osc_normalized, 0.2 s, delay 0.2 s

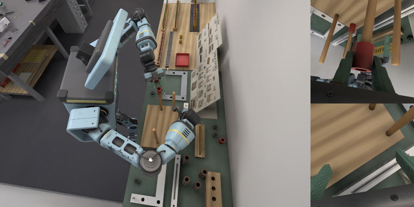R 456 -152 135, -29 40 -87, 53 82 20, 109. L 365 -12 277, 22 -67 -71, 95 32 0, 31. Base. Camera 374 -602 1084, -4 52 -85, 99 -7 -9

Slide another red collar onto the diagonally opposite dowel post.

[0.000, 0.000, 0.000, 0.000, 0.000, 0.000, -0.99, 0.001, 0.000, -0.187, 0.000, 0.000, 0.000, 1.00, 0.000, 0.000, 0.000]
